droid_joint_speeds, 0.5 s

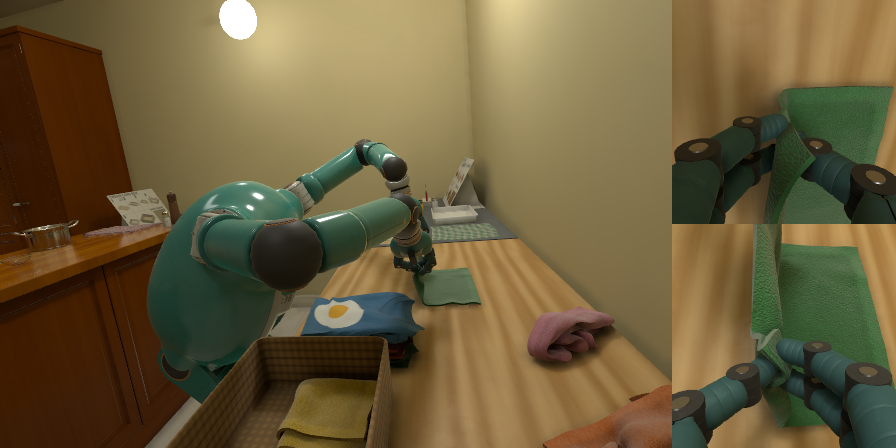R joints 107 74 -68 119 105 -46 62, 486 -28 868, 10 69 -72, 99 0 14, 0, tips 0 -12 145, 12 3 146, -12 3 147. L joints 143 76 -100 123 -81 74 74, 477 166 867, 19 -1 -98, 98 -1 19, 0, tips 0 7 146, 12 -6 148, -12 -5 147. Torso joints 320. Base. Camera 512 -887 1156, -24 95 -18, 97 22 -12

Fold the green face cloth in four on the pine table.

[0.10, -0.15, -0.07, -0.31, 0.13, -0.16, 0.48, 1.00, 0.000, 0.000, 0.000, 0.000, 0.000, 0.000, 0.000, 0.000, 0.000, -0.04, -0.15, -0.05, -0.40, 0.22, 0.04, -0.31, 1.00, 0.000, 0.000, 0.000, 0.000, 0.000, 0.000, 0.000, 0.000, 0.000, 0.001, 0.000, 0.000, 0.000]
